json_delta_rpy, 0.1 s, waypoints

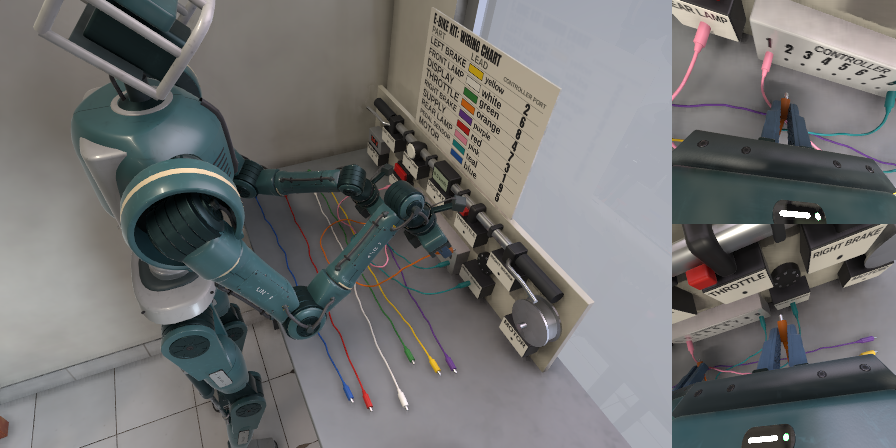R 556 -229 174, 55 -5 -83, -10 -99 0, 11. L 547 12 64, 57 5 -82, 6 -100 -2, 11. Base. Camera 89 -765 908, 26 67 -70, 93 -36 0

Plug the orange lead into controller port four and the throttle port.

{"right": {"position": {"x": 29.3, "y": 5.6, "z": 5.5}, "rotation": {"roll": 0.1, "pitch": -0.4, "yaw": 6.5}, "grip": 0.00}, "left": {"position": {"x": 36.7, "y": -12.3, "z": -7.7}, "rotation": {"roll": -0.5, "pitch": 0.0, "yaw": -3.5}, "grip": 0.00}, "base": {"forward": 0.0, "left": 0.1, "turn_left": 0.0}}
